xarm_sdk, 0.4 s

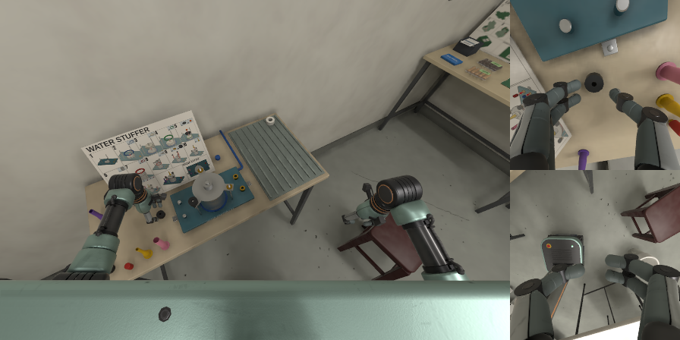R 350 -347 970, 1 0 -100, 7 -100 0, 26, tips 0 -22 130, 12 21 131, -12 21 131. L 431 404 852, 0 0 -100, -99 -15 0, 41, tips 0 30 146, 12 -28 147, -12 -29 147. Base. Head 0 57. Camera 122 0 1654, 54 0 -84, 0 -100 0
right.set_servo_cartesian([350.2, -346.5, 970.2, -179.8, -0.5, 4.2])
right.set_gripper_position(175)
right.move_thumb(0.0, -22.1, 129.6)
right.move_index(11.5, 21.0, 130.9)
right.move_middle(-11.5, 21.0, 131.0)
left.set_servo_cartesian([431.2, 404.5, 851.5, -179.7, 0.2, -81.3])
left.set_gripper_position(277)
left.move_thumb(0.0, 29.9, 145.9)
left.move_index(11.5, -28.0, 146.7)
left.move_middle(-11.5, -28.6, 146.9)
base.move(0.0, 0.0, 0.0)
head.move(0.0, 57.4)

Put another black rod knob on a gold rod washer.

right.set_servo_cartesian([350.6, -346.7, 970.0, -179.8, -0.4, 4.2])
right.set_gripper_position(176)
right.move_thumb(0.0, -22.7, 130.3)
right.move_index(11.5, 21.1, 130.8)
right.move_middle(-11.5, 21.2, 131.1)
left.set_servo_cartesian([434.2, 401.3, 820.4, -179.9, 0.1, -81.4])
left.set_gripper_position(280)
left.move_thumb(0.0, 30.0, 145.9)
left.move_index(11.5, -28.1, 146.7)
left.move_middle(-11.5, -28.3, 147.1)
base.move(-0.1, -0.2, 0.0)
